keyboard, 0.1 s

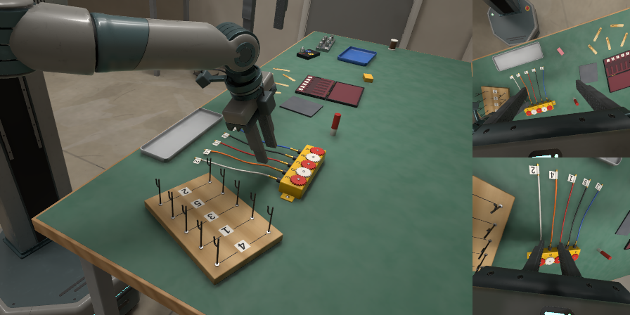R 97 423 648, 34 92 20, 45 -35 82, 36. L 83 222 879, 0 100 0, 60 0 80, 128. Camera 1344, 4 57 82, 100 -7 0

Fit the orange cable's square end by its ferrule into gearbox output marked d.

R> a5 r7 z4
